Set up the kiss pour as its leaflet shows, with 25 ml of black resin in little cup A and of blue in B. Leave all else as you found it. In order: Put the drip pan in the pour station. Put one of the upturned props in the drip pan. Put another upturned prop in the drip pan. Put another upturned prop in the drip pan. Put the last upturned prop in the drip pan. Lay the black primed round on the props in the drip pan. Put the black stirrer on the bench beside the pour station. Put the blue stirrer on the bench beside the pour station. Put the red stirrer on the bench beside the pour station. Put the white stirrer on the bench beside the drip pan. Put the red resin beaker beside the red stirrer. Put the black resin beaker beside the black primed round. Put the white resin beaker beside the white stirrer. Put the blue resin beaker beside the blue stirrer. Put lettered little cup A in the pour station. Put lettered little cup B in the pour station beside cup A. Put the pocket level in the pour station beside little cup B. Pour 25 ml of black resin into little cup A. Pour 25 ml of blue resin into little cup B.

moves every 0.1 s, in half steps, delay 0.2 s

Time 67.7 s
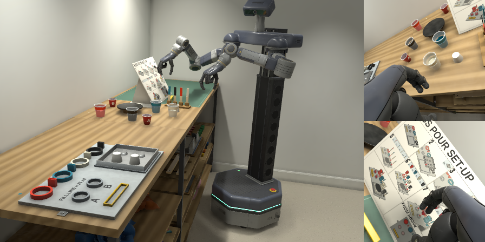C517 R482589824500600500403500475049t515515624i524579625m506579625r490540566l478539560e534580891 L544593722500600501598500522049t515485624i524421626m507421625r490459566l478461559e639557689

R528470602500536500500e537466565 L414526542e410500527
R522472606500534500500e548444579 L413524540e412504534
R510478607500530500500e556438577 L413526540499502502500e418510541
R496484606500528498500e554460559 L413530540e417512548
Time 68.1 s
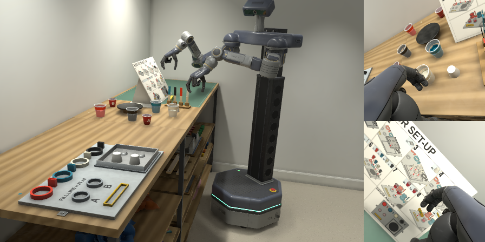C517 R488582847499600500400499505059t515510624i524584625m506584625r490540566l478539560e543573906 L524600732501600501598499521059t514490624i524416626m507416625r490459566l478461559e617558696

R476492601500528498500e537484534 L417540537e424514552
R453498594502524500500e520494516 L426548533e436518549
R433506579502520500500e500496502 L448552523500502502500
R419510564500518502500e483494490 L470550512
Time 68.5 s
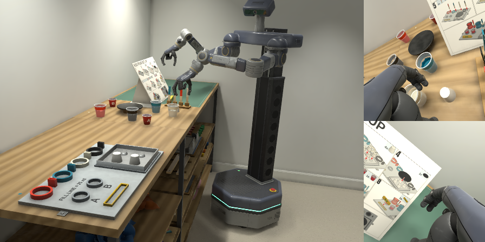C517 R484580867500600499403500523059t515510624i524584625m506584625r490540566l478539560e552568914 L507607739501600500598499520060t514491624i524416626m507416625r490459566l478461559e604560704

R410514545500514502500e468490479 L488532503
R403516532500512502500e454496466
R398518521502510501500e443494454
R395522510502508501500
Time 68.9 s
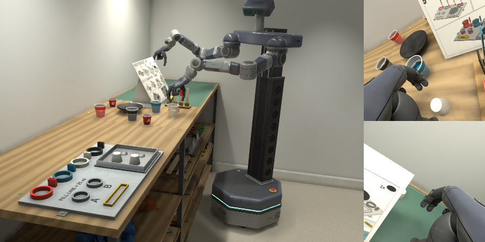C517 R465583880501600499406501535059t515510624i524584625m506584625r490540566l478539560e549567913 L501616742500600500598500519060t514491624i524416626m507416625r490459566l478461559e597564709

R393522502500506502500
R396522497501504504500 L504498499
R410518494501502504500
R428514491500502502500
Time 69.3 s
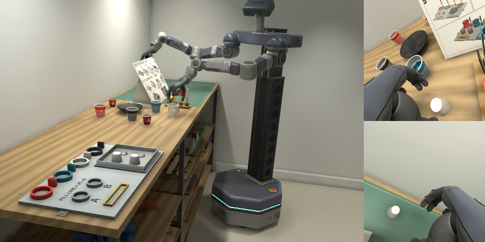C517 R439589883501600499409501541059t515510624i524584625m506584625r490540566l478539560e534563899 L501616742500600500598500519060t514491624i524416626m507416625r490459566l478461559e597565709

R461506491
hold
hold
R504498499
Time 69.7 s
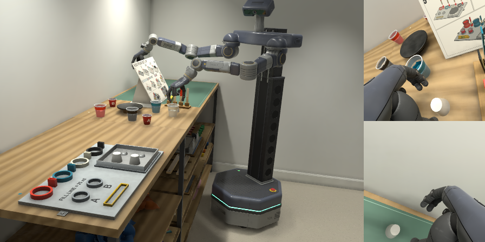C517 R429591882501600499409501542059t515510624i524584625m506584625r490540566l478539560e528560890 L501616742500600500598500519060t514491624i524416626m507416625r490459566l478461559e598565709

hold
hold
R503498495
R504496493 L503500497
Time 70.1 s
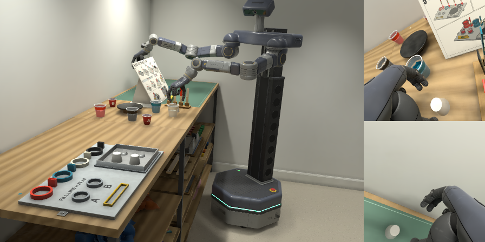C517 R429591882500600500409500542059t515510624i524584625m506584625r490540566l478539560e528560890 L501615742500600500598500519060t514491624i524416626m507416625r490459566l478461559e598565709

hold
hold
hold
L502516500t501494500i500504500m500505500
L502532500
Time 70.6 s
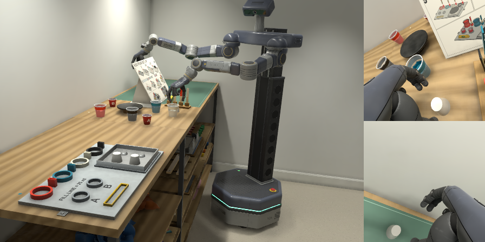C517 R429591882500600500409500542059t515510624i524584625m506584625r490540566l478539560e527560890 L501616741500600500598500519060t514491624i524416626m507416625r490459566l478461559e598565709

L502538500498502500500t500494500m500505500
L502538500t500495500i500505500m500505500
L502534500500500500500i500505500m500505500
L504530499t500497500i500506500m500505500
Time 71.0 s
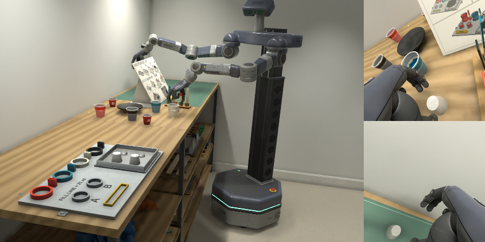C517 R429591882500600500409500542059t515510624i524584625m506584625r490540566l478539560e527560890 L501621741500600500598500519050t515485624i524419626m507421625r490459566l478461559e598568710

L504518499t500497500i500506500m500505500
Lt500497500i500506500m500505500
Lt500496500i500507500m500505500
Lt500496500i500507500m500505500
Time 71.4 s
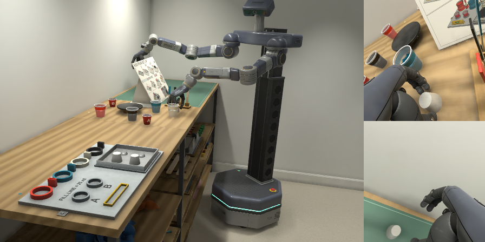C517 R429591882500600500409500542059t515510624i524584625m506584625r490540566l478539560e527560890 L501628741500600500598500519040t515482624i524426626m507427625r490459566l478461559e598571711

Lt500496500i500507499m500505500
Lt500496500i500507499m500505500
Lt500501500i500502500m500505500
Lt500498500m500501500
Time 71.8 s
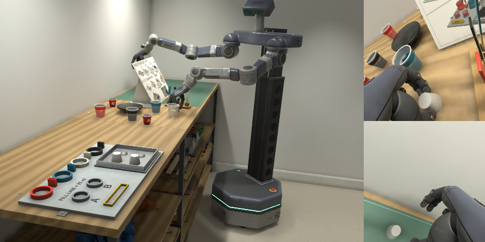C517 R429591882500600500409500542059t515510624i524584625m506584625r490540566l478539560e527560890 L501628741500600500598500519029t515478624i524434626m507433625r490459566l478461559e598571711

R504502501 L504496499t501492499i499503499m499502499r500500499
R506518509493500504500 L504476499t501487497i499505498m499503498r500500497l501500497e497482497
R511534518484500508500 L504448499t501486497i499506498m500505498
R515542525478500512500e532544537 L510422498i499508498m500506498r500500497
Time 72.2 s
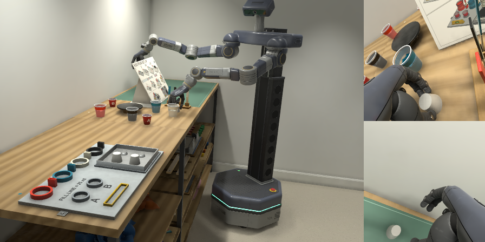C517 R429592882500600499409500542059t515510624i524584625m506584625r490540566l478539560e528562891 L501627741500600500598500519028t515478625i524435626m506435626r490459566l478461559e598570710

R517542529474500513500e538546538 L519408493500498500500r500500497l501499498
R517542527472500513500 L530402486l501499498
R514542523470500514500 L538404480r500500497l500499498
R510546516472500513500 L548412476502498500500e532458471
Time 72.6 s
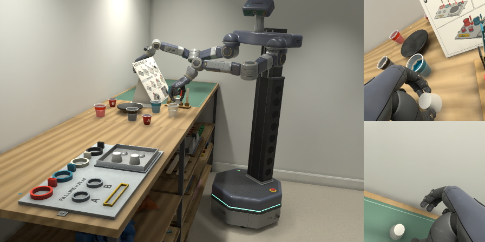C517 R431600886493599484409500542059t515510624i524584625m506584625r490540566l478539560e534570898 L503613741500600499598500519027t515477624i524435626m506435625r490460563l479461556e599563708

R506552509475502515500 L555420472r500500497l500500498e538456470
R501552498478502512500 L555440474500498498500e539474474
R500546490485500508500 L550464477500498498500r500499497l500499498e535486477
R500526490493500504500 L531484484
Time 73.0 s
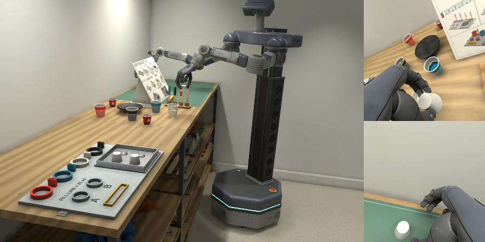C517 R432611889483592465409499542059t515510624i524584625m506584625r490540566l478539560e542582901 L512593736499600500598501521026t515477624i524435626m506435625r491460560l479460554e606554701

R501510496
Lr499499499l500499499
hold
hold
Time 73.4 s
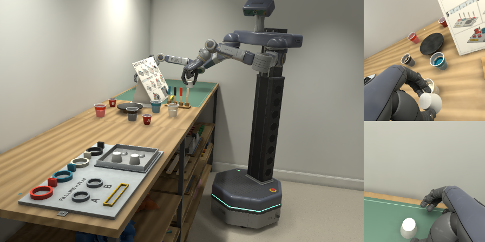C517 R431617887480588458410499543059t515510624i524584625m506584625r490540566l478539560e544586899 L519588732500600500598500521026t515477624i524435626m506435625r491459557l478459552e612552698

hold
R504494501
hold
hold
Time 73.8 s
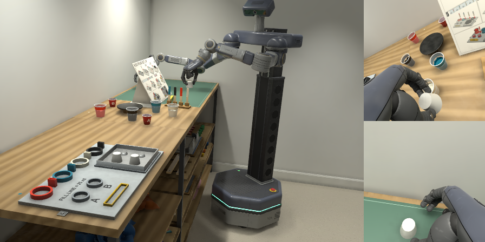C517 R431617888480588458410499543059t515510624i524584625m506584625r490540566l478539560e544586899 L519589732500600500598500521026t515477624i524435626m506435625r490458556l478458551e611552698

hold
R500512490t500506500i500495500m500495500
R497528480
R496534476500498498500t500506500i500495500m500495500
R495532479t500505500i500495500m500495500
